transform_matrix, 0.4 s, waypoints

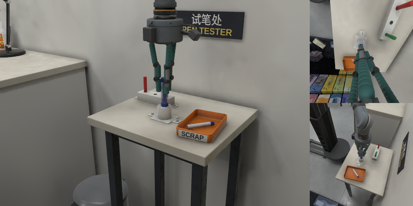R 559 -396 100, -1 1 -100, 59 81 0, 20. Camera -110 -878 362, 74 57 -35, 61 -79 -2
matrix: -0.807 0.591 -0.007 0.559 0.591 0.807 0.006 -0.396 0.009 0.001 -1.000 0.100; gripper: 0.020

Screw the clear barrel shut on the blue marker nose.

matrix: -0.872 0.489 -0.007 0.560 0.489 0.872 0.006 -0.396 0.009 0.001 -1.000 0.100; gripper: 0.030
